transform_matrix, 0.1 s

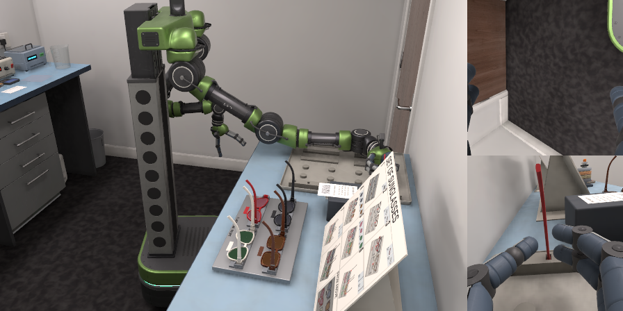R 742 -572 971, -25 -97 -2, -97 25 1, 14, tips 0 -16 145, 12 15 146, -12 15 146. L 234 192 697, 51 -16 -84, -82 20 -53, 126, tips 0 75 145, 12 -74 147, -12 -74 147. Base. Camera 278 -1817 1652, -1 90 -44, 100 1 -2
right matrix: 0.001 -0.968 -0.251 0.742 -0.016 0.251 -0.968 -0.572 1.000 0.005 -0.015 0.971; gripper: 0.014; thumb: 0.000 -0.016 0.145; index: 0.012 0.015 0.146; middle: -0.012 0.015 0.146
left matrix: -0.255 -0.822 0.510 0.234 -0.966 0.198 -0.164 0.192 0.034 -0.534 -0.845 0.697; gripper: 0.126; thumb: 0.000 0.075 0.145; index: 0.012 -0.074 0.147; middle: -0.012 -0.074 0.147
base: 0.000 0.000 0.000

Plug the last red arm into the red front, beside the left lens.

right matrix: 0.000 -0.972 -0.234 0.736 -0.041 0.234 -0.971 -0.590 0.999 0.009 -0.040 0.972; thumb: 0.000 -0.016 0.146; index: 0.012 0.015 0.147
left matrix: -0.255 -0.822 0.509 0.234 -0.966 0.198 -0.164 0.192 0.034 -0.534 -0.845 0.697
